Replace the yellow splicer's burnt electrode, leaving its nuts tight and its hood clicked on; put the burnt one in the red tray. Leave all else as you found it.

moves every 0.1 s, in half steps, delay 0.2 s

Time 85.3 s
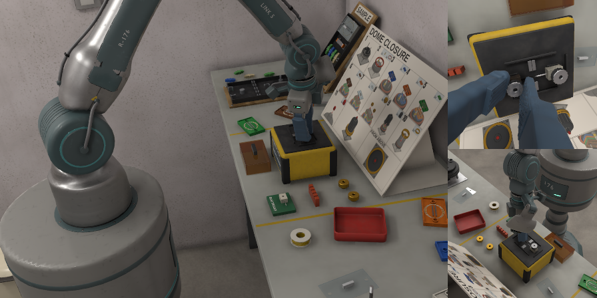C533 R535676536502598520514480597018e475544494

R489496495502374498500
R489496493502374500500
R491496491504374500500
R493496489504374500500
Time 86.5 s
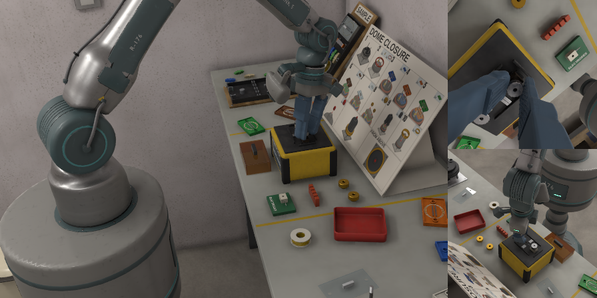C533 R532675531485598485432479430018e479551504

R510498497500374498500
R510498501500380498500
R508498501500404500500
R504496500500434500500
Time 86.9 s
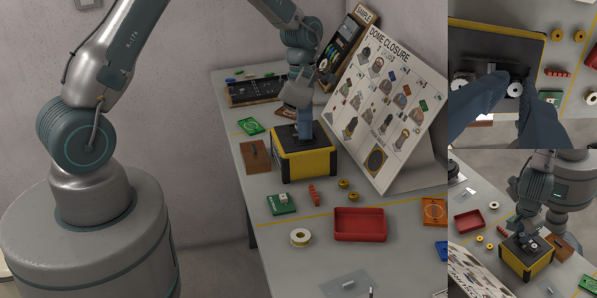C533 R535676530502598480510480403018e474548505

R502492500500466500500
R500490500
hold
R498496498
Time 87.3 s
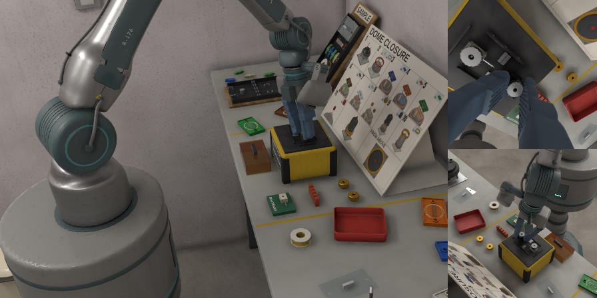C533 R536675531512598483557479421018e471545504

hold
hold
R492482503500506500500
R479468510500514500500
R446474530500540500500
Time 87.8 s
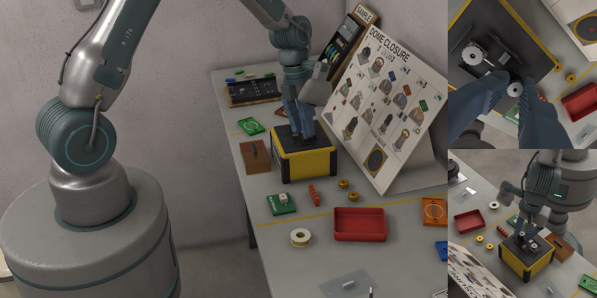C533 R536674531512598483556479420018e471545504

R420496547500564500500
R426524546500566500500
R450540528500550500500
R477540509500526502500
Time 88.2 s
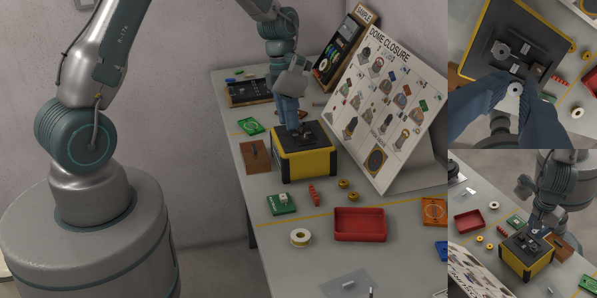C533 R525672538507598480529479407018e467543506

R490528501
R496512498
R498502498502500500500
hold
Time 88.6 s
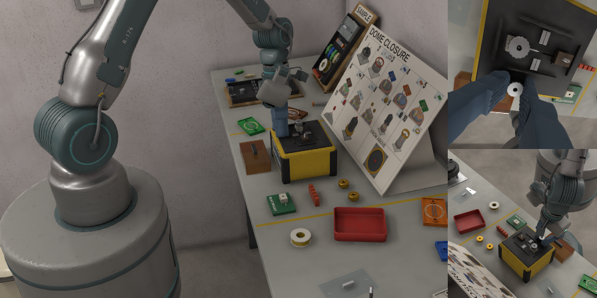C533 R520679540503598479513479403018e468547511

hold
R500498498500500498510
R498498498500500498505
R498498498
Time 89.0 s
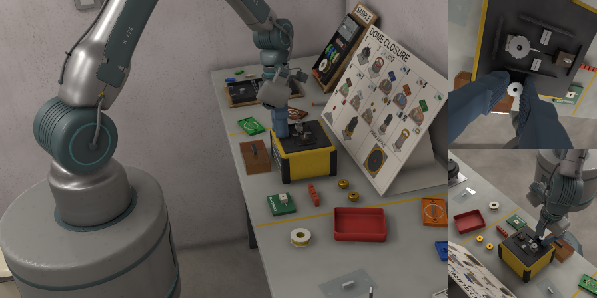C533 R520679541503598479513479403018e469547511

hold
hold
R498494496
R498488496500502500500
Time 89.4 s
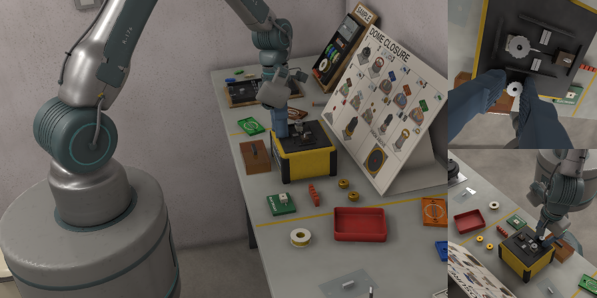C533 R520679541503598480513479403023e468547511

R498474496500512498500
R500464496500528496500
R503464494499560492500
R503472492495588487500
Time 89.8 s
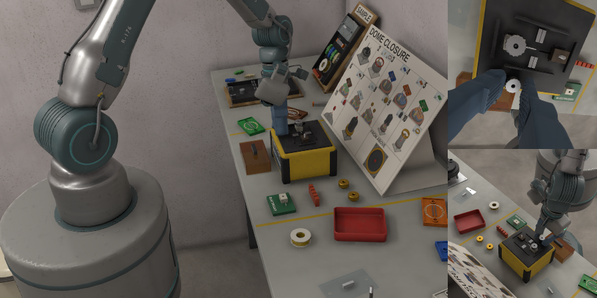C533 R520676540503598479508479402023e468546510

R507480493492604485500
R507484491490606485500
R507486489487608486500
R508488487487608490500
